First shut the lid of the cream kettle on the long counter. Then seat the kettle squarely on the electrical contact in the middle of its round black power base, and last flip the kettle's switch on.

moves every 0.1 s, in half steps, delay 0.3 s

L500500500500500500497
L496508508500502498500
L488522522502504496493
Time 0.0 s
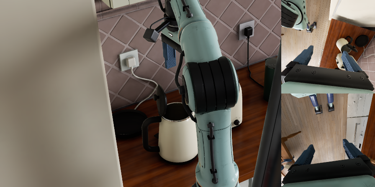C533 R621671442500600500451500587094e601622371 L510650500500600500451500587094e519613429

L475542542504508492500
L465558560504510488493
L459572571504512486500
L457578577506514484493
L455580579506514484500
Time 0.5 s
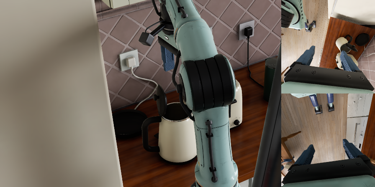C533 R621671442500600500451500587094e601622371 L508655505503600501454500589077e518613431

L455578579508514484493
L455578579506514484500
L455578579508514484493
L453578579506514484500
L453578579508512486494
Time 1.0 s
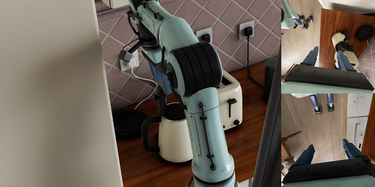C533 R621671442500600500451500587094e601622371 L498671522516599504463502593063e514614446

L455578577506512486500
L457574573506512486497
L463564561506512488500
L471548548506508490500
L482530530504506494500
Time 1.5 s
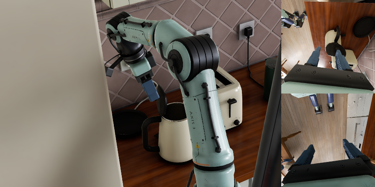C533 R621671442500600500451500587094e601622370 L489688538528596506473502596047e515622471

hold
hold
hold
L504502500
L522504506
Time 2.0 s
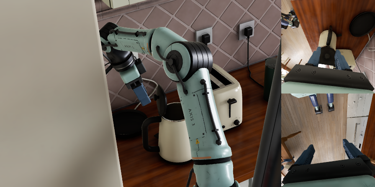C533 R621671442500600500451500587094e601622371 L484697547533594507479500598047e513633487

L544508511
L566514517
L576518517
L582530517
L584540519
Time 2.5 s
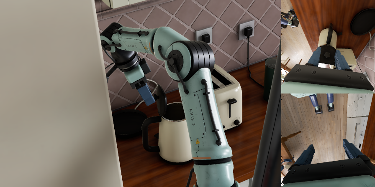C533 R621671442500600500451500587094e601622371 L488698548533594507479500598047e514633486

L584550519
L580554517
L564554513
L546550509
L526546506
